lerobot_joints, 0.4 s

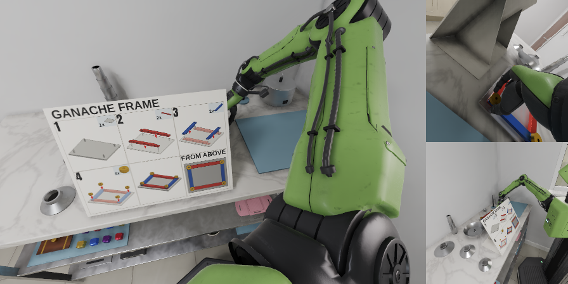R joints -45 127 82 53 70, 477 -391 40, 0 0 -100, 31 95 0, 19, tips 10 24 125, 21 70 126, 7 44 71, -10 42 64. Torso joints 599. Base. Head -38 48. Camera 112 -49 492, 53 -41 -74, -62 -79 0
{"j1.pos": -45.4, "j2.pos": 126.9, "j3.pos": 82.3, "j4.pos": 53.3, "j5.pos": 69.5, "grip.pos": 19, "thumb_x.pos": 9.6, "thumb_y.pos": 23.6, "thumb_z.pos": 125.4, "index_x.pos": 20.6, "index_y.pos": 70.3, "index_z.pos": 125.7, "middle_x.pos": 6.8, "middle_y.pos": 44.4, "middle_z.pos": 71.2, "ring_x.pos": -10.1, "ring_y.pos": 41.6, "ring_z.pos": 64.0, "t1.pos": 599.0, "forward.pos": 0.0, "left.pos": 0.0, "turn_left.pos": 0.0, "pan.pos": -38.0, "tilt.pos": 48.1}

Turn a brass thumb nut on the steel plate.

{"j1.pos": -45.4, "j2.pos": 126.9, "j3.pos": 82.3, "j4.pos": 53.3, "j5.pos": 69.5, "grip.pos": 0, "thumb_x.pos": 4.2, "thumb_y.pos": 40.2, "thumb_z.pos": 124.1, "index_x.pos": 27.2, "index_y.pos": 54.3, "index_z.pos": 123.2, "middle_x.pos": 6.8, "middle_y.pos": 44.3, "middle_z.pos": 70.4, "ring_x.pos": -10.1, "ring_y.pos": 41.6, "ring_z.pos": 63.6, "t1.pos": 599.0, "forward.pos": 0.0, "left.pos": 0.0, "turn_left.pos": 0.0, "pan.pos": -37.9, "tilt.pos": 48.1}
